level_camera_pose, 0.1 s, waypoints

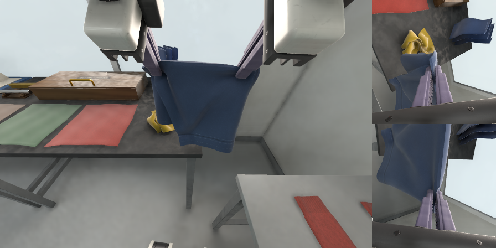R 128 101 287, 4 76 64, 9 -64 76, 7. L -71 103 306, 3 77 64, 9 -64 76, 7. Base. Head 6 43. Camera 441, 0 68 73, 100 0 0
R532525322504576564509436576007 L482526326503577564509436576007 B500500500 E500500

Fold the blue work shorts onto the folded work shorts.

L482526326504577564510436576005 B500500478 E505498
